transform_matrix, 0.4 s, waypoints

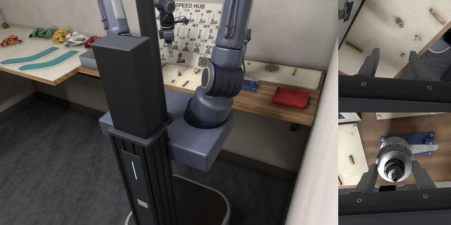R 423 -123 985, 0 0 -100, 0 -100 0, 59. L 385 196 975, 1 0 -100, -84 -54 0, 52. Base. Camera -661 -476 1501, 67 46 -58, 51 -86 -9
right matrix: 1.000 0.000 -0.001 0.423 0.000 -1.000 0.003 -0.123 -0.001 -0.003 -1.000 0.985; gripper: 0.059
left matrix: 0.540 -0.842 0.005 0.385 -0.842 -0.540 -0.003 0.196 0.006 -0.003 -1.000 0.975; gripper: 0.052
base: 0.000 0.000 0.000

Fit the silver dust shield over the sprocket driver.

right matrix: 1.000 0.000 0.000 0.424 0.000 -1.000 0.002 -0.122 0.000 -0.002 -1.000 0.987; gripper: 0.074
left matrix: 0.540 -0.842 0.005 0.385 -0.842 -0.540 -0.003 0.195 0.005 -0.003 -1.000 0.975
